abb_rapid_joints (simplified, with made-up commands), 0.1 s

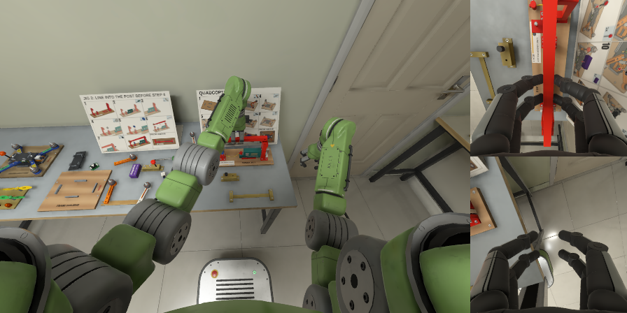R joints 20 -17 83 44 139 120 -135, 524 -356 112, 19 -7 -98, -27 -96 1, 32, tips 19 -24 147, 18 24 147, -18 24 147, -18 -24 146. L joints -22 47 31 24 134 128 -23, 639 -28 153, 0 0 -100, 100 1 0, 9, tips 18 12 146, 18 -13 146, -18 -13 146, -18 12 146. Torso joints 726. Base. Head -2 54. Camera 108 -4 743, 59 -2 -81, -3 -100 0
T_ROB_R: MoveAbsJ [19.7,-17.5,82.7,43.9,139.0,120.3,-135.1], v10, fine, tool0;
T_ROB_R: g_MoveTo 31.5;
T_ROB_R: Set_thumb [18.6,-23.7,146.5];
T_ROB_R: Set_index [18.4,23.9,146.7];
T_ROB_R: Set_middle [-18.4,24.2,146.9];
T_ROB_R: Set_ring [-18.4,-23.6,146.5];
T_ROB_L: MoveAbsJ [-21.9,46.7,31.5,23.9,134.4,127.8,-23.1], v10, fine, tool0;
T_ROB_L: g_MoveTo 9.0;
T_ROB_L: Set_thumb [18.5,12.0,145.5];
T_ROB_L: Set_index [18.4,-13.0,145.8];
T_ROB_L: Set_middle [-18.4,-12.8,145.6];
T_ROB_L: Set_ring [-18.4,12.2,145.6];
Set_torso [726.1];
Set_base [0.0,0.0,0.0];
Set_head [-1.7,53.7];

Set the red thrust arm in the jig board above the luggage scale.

T_ROB_R: g_MoveTo 31.6;
T_ROB_R: Set_thumb [18.6,-23.5,146.3];
T_ROB_R: Set_index [18.4,23.5,146.8];
T_ROB_R: Set_ring [-18.4,-23.5,146.4];
T_ROB_L: MoveAbsJ [-22.0,46.3,30.0,24.8,135.5,126.1,-21.9], v60, fine, tool0;
T_ROB_L: g_MoveTo 0.0;
T_ROB_L: Set_thumb [18.4,-18.7,126.4];
T_ROB_L: Set_index [18.4,29.3,115.5];
T_ROB_L: Set_middle [-18.4,28.9,117.0];
T_ROB_L: Set_ring [-18.4,-29.3,116.1];
Set_base [0.0,0.2,0.0];
